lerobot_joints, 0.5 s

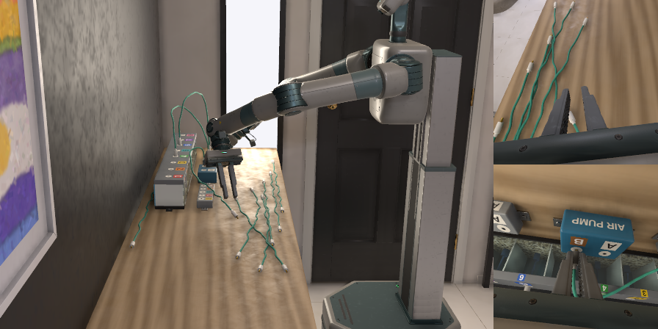R joints 64 32 -88 90 22 -60 77, 793 -171 76, 72 0 -69, 0 100 0, 10. L joints 84 18 -115 62 79 -99 -27, 683 325 98, -18 62 -76, 96 29 0, 22. Torso joints 786. Base. Camera 648 2375 827, -1 -96 -29, -100 1 1
{"right_j1.pos": 64.3, "right_j2.pos": 32.0, "right_j3.pos": -88.3, "right_j4.pos": 89.9, "right_j5.pos": 21.7, "right_j6.pos": -60.2, "right_j7.pos": 77.3, "right_grip.pos": 8, "left_j1.pos": 83.9, "left_j2.pos": 18.4, "left_j3.pos": -115.0, "left_j4.pos": 61.5, "left_j5.pos": 78.5, "left_j6.pos": -98.9, "left_j7.pos": -27.2, "left_grip.pos": 17, "t1.pos": 786.2, "forward.pos": 0.0, "left.pos": 0.0, "turn_left.pos": 0.0}

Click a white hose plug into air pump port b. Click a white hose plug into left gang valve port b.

{"right_j1.pos": 63.3, "right_j2.pos": 30.6, "right_j3.pos": -89.0, "right_j4.pos": 85.0, "right_j5.pos": 26.2, "right_j6.pos": -58.2, "right_j7.pos": 74.4, "right_grip.pos": 0, "left_j1.pos": 83.6, "left_j2.pos": 17.7, "left_j3.pos": -115.1, "left_j4.pos": 60.0, "left_j5.pos": 78.6, "left_j6.pos": -98.8, "left_j7.pos": -28.2, "left_grip.pos": 17, "t1.pos": 784.8, "forward.pos": -0.1, "left.pos": 0.1, "turn_left.pos": 0.0}
